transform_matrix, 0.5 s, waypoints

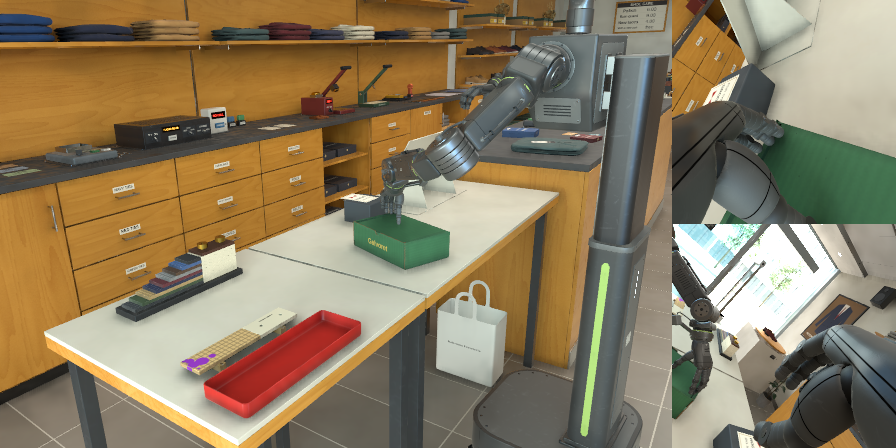R 417 -151 1170, 20 53 -83, 28 78 56, 39, tips 12 14 104, 18 65 105, 3 65 106, -11 65 102, -23 67 91. L 462 228 887, 2 -2 -100, -67 74 -3, 81, tips 14 10 103, 18 -89 104, 4 -91 105, -11 -90 102, -24 -88 86. Base. Camera -438 1532 1372, 63 -72 -31, -76 -65 -3
right matrix: -0.941 0.276 0.196 0.417 0.339 0.779 0.528 -0.151 -0.007 0.563 -0.826 1.170; gripper: 0.039; thumb: 0.012 0.014 0.104; index: 0.018 0.065 0.105; middle: 0.003 0.065 0.106; ring: -0.011 0.065 0.102; little: -0.023 0.067 0.091
left matrix: -0.740 -0.672 0.023 0.462 -0.672 0.740 -0.019 0.228 -0.005 -0.030 -1.000 0.887; gripper: 0.081; thumb: 0.014 0.010 0.103; index: 0.018 -0.089 0.104; middle: 0.004 -0.091 0.105; ring: -0.011 -0.090 0.102; little: -0.024 -0.088 0.086
base: 0.000 0.000 0.000

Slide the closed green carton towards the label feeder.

right matrix: -0.941 0.277 0.195 0.418 0.338 0.779 0.529 -0.151 -0.006 0.563 -0.826 1.170; gripper: 0.038; middle: 0.003 0.064 0.106; ring: -0.011 0.064 0.103
left matrix: -0.774 -0.633 0.015 0.471 -0.633 0.774 -0.017 0.221 -0.001 -0.022 -1.000 0.884; thumb: 0.012 0.010 0.103; index: 0.018 -0.090 0.105; middle: 0.004 -0.093 0.105
